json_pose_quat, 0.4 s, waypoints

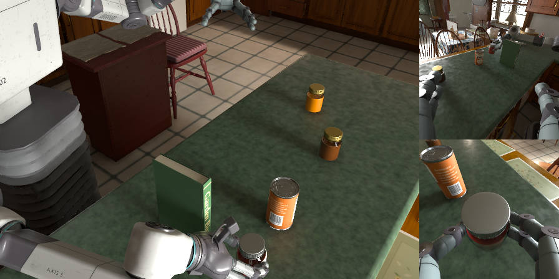R 828 -227 81, 52 59 -62, 75 -66 0, 50, tips 0 -37 145, 12 30 147, -12 31 146. L 563 398 296, 41 -86 -30, -89 -45 6, 126, tips 0 75 145, 12 -74 147, -12 -74 147. Camera 913 -660 709, -29 74 -61, 93 36 0
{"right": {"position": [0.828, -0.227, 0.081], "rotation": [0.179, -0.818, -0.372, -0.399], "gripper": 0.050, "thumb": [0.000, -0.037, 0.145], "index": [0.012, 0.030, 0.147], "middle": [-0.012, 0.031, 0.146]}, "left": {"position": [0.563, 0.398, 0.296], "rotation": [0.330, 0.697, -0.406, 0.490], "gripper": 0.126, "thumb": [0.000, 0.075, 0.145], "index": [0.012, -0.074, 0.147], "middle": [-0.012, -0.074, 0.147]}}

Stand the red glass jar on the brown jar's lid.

{"right": {"position": [0.822, -0.217, 0.227], "rotation": [0.169, -0.829, -0.344, -0.407], "gripper": 0.035, "thumb": [0.000, -0.004, 0.135], "index": [0.012, 0.002, 0.138], "middle": [-0.012, 0.005, 0.138]}, "left": {"position": [0.562, 0.398, 0.296], "rotation": [0.330, 0.696, -0.407, 0.491]}}
